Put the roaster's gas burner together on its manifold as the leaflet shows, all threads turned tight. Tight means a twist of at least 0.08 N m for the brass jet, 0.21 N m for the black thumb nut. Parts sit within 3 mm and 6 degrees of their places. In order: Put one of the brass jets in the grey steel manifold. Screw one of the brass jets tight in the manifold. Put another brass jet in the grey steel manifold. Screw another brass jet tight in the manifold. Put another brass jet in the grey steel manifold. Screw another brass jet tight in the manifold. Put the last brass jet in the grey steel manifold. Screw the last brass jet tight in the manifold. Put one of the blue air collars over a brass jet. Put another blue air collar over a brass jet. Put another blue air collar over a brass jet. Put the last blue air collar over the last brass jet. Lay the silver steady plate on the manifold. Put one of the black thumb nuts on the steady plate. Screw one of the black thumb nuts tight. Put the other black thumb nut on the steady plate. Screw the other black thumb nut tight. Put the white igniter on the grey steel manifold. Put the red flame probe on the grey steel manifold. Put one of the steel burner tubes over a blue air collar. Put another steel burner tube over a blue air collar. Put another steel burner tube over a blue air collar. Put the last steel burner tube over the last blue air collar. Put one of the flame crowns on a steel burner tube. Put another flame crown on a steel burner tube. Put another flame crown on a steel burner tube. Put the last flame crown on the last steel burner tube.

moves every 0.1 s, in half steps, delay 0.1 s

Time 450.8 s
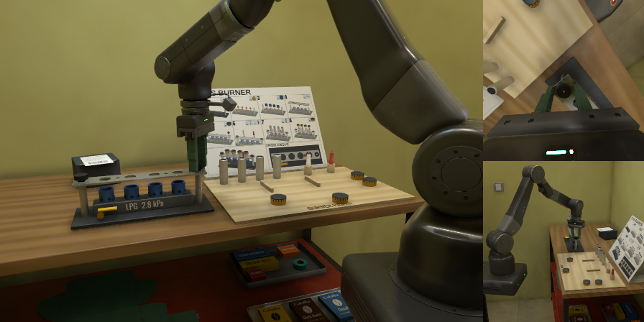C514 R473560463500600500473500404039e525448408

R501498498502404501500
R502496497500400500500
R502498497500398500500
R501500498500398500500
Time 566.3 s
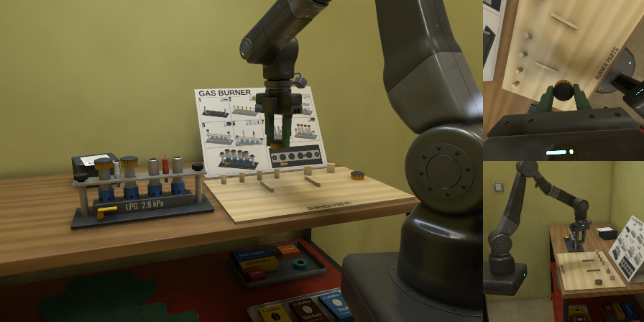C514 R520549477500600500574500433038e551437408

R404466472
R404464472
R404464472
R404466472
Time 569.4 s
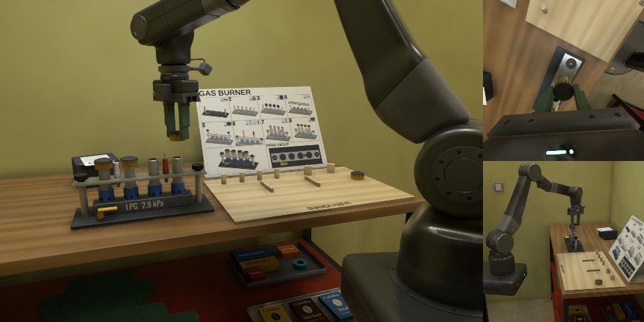C514 R462542460500600500574500433038e525446403

R499540497
R501530498
R501522498
R501516498
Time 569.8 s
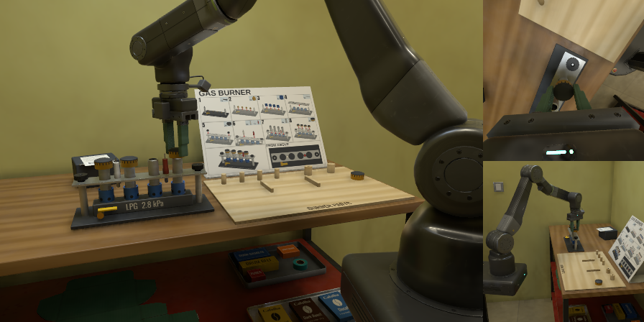C514 R462551459500600500574500433038e522448405

R501508498
hold
R503500499
hold
R503500499500502500511
hold
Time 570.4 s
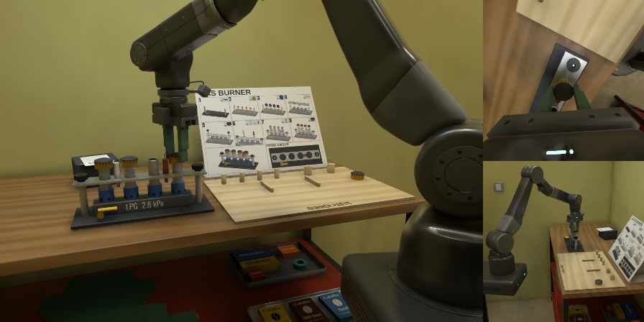C514 R462554459500600500574500433038e521449405

R503500499500500500500
hold
hold
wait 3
R505482503
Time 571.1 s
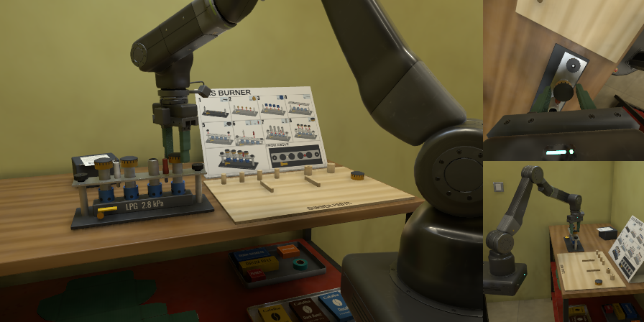C514 R462554459500600500574500432049e521449405

R511466509
R526464526
R540472542500500500503
R555484559
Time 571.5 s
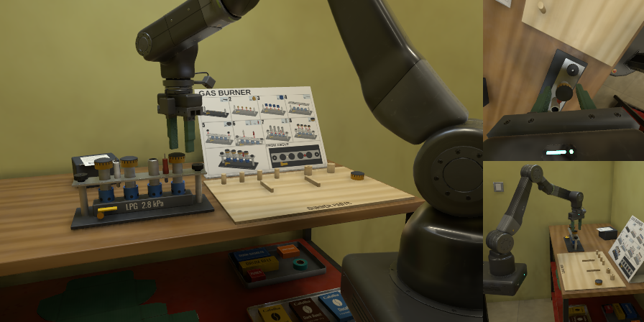C514 R465548464500600500574500432049e524447406

R568492569
R579500567
R585504556
R590508548
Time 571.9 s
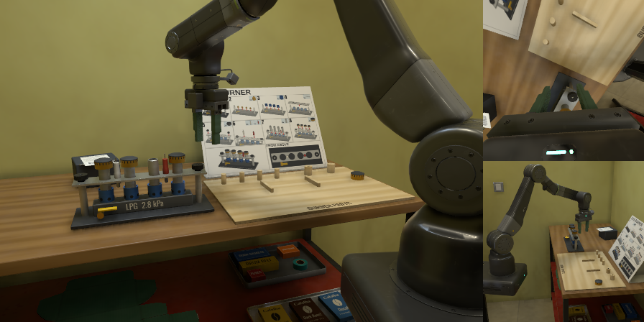C514 R481547478500600499574500432052e530446412

R594510543
R597512538
R599512534
R598512532
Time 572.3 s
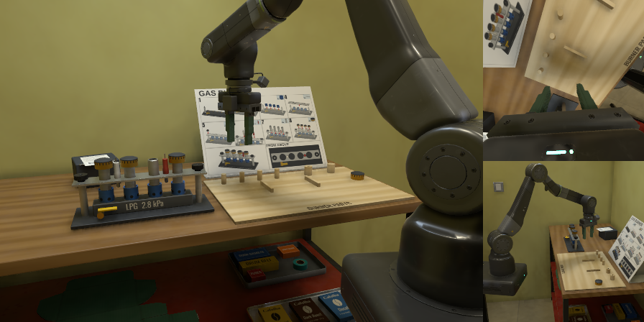C514 R501550488500600499574500432052e538445417

R597512531
R599514527
R602514527
R600514526
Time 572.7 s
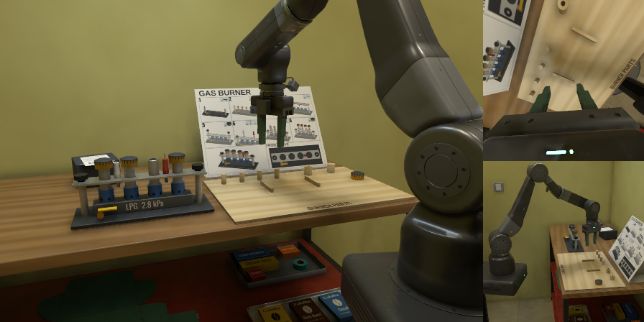C514 R523553494500600500574500432052e546444421

R598516524
R601516524
R601514524
R598514524
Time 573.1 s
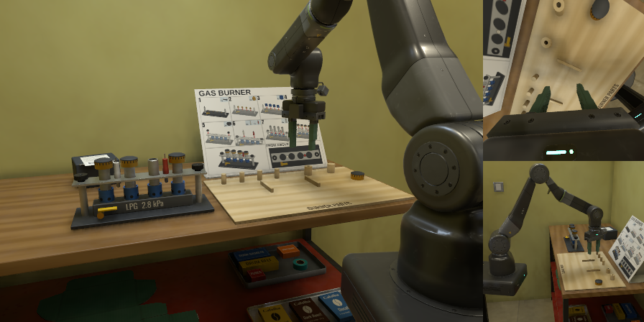C514 R545557500500600499574500432052e555444426

R598516524
R598516524
R596516523
R592520523
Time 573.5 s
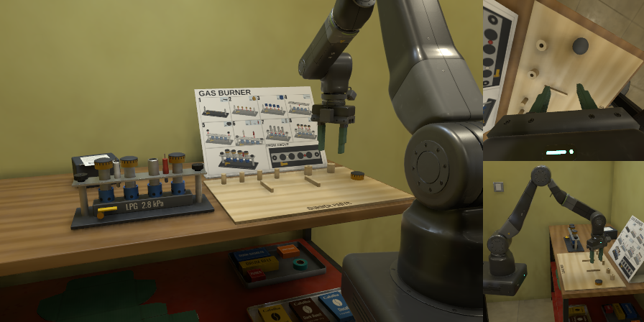C514 R566561506500600499574500432052e564446431

R584526520
R568534517
R549536512
R527536506
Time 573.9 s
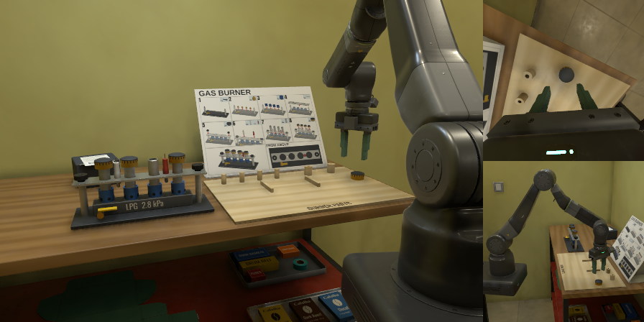C514 R583567511500600499574500432052e571450438

R512528500
R501514498
R499504497
hold
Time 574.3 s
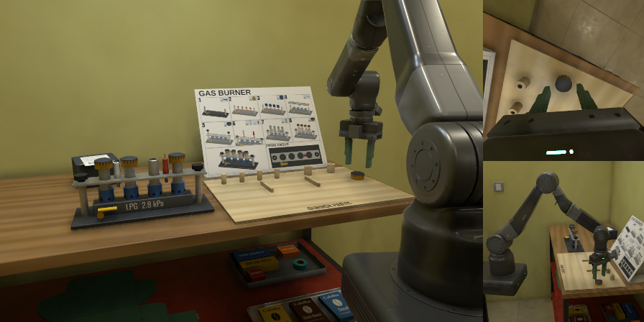C514 R585572511500600500574500432052e573453442

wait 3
R498498499
R497498498
hold
hold
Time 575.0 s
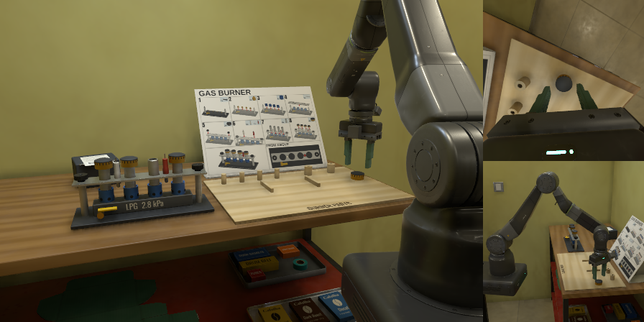C514 R585573511500600500574500432052e573453442

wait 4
R501518498
R502536497502498501500
R502540497
R501530498
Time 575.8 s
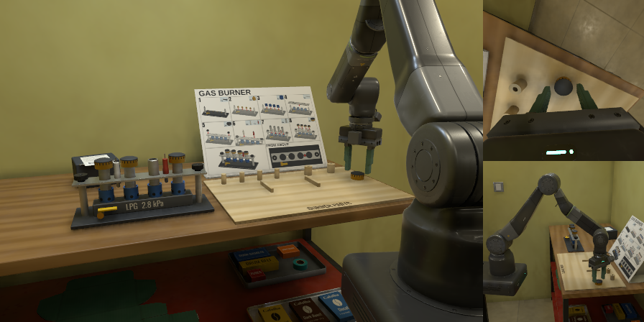C514 R585578511499600500574500433052e573455444

R501516498
R500504500
hold
R499498497500500500460
R499498497500500500460
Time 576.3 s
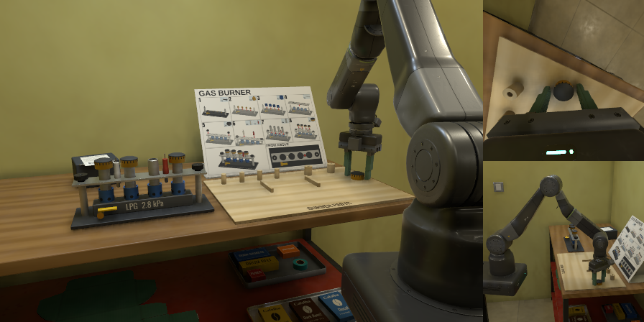C514 R585581511499600500574501433052e573457446

R499498497500500500460
hold
R501498498500500500462
hold
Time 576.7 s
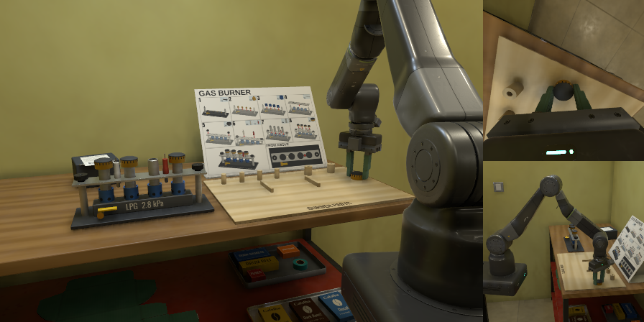C514 R585581511499600500574500433038e573457446

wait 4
R499480497
R497464498
R484458492
R466462486
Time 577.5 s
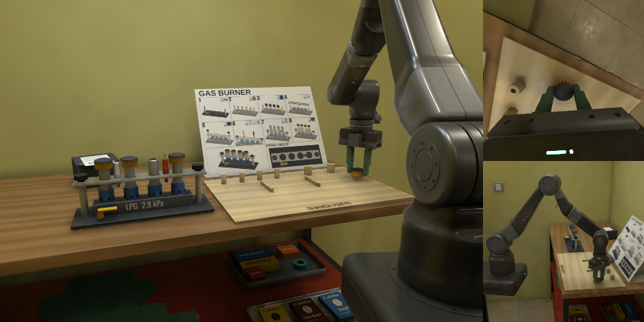C514 R585577511499600500574501433038e573455444

R442462475
R422464467
R409466461
R405468459
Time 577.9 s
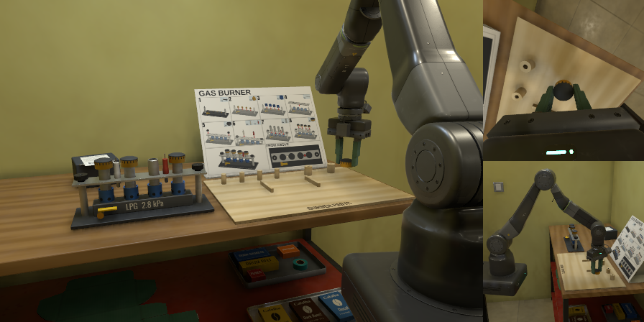C514 R571568505500600500574500433038e565448434

R404466460500500500500
R404466460
R404468458
R404468460
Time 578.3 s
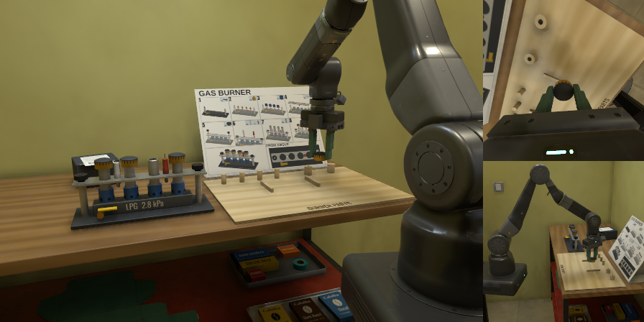C514 R552562498500600501574500433038e558444427

R404468460
R404468460
R405468459
R405468459
